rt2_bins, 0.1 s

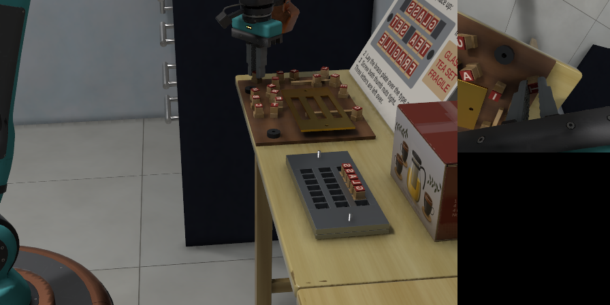R 556 482 35, 0 0 -100, -75 66 0, 14. Camera 613 -1014 606, -7 88 -46, 100 7 -2

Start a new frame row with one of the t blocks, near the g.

0 128 128 131 128 128 128 255
